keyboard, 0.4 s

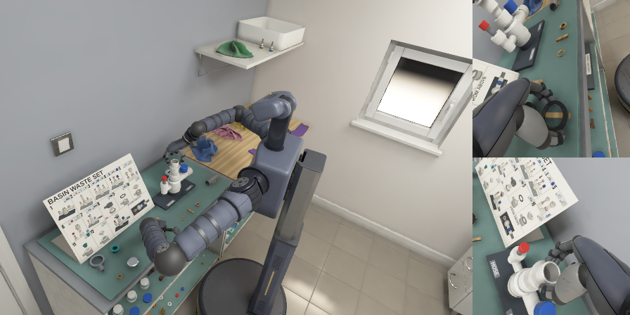R -181 904 1187, 0 100 0, -99 0 -11, 38, tips 15 20 124, 24 73 126, 6 74 126, -10 43 55, -22 41 51. L -188 1104 870, 1 100 0, -3 0 -100, 53, tips 15 -13 124, 24 -80 126, 7 -81 125, -10 -41 65, -21 -39 60. Base. Camera 1131, 8 57 82, 99 -14 0

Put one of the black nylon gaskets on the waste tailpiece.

R> d7 r41 w12 e2 z11 thumb 0 -3 0 index 0 5 0 middle 0 4 -1 ring 0 -1 5 little 1 -1 7 L> e1 x15 thumb 1 -1 0 index -1 -3 0 middle 0 -3 0 ring 0 0 -2 little 0 0 -3
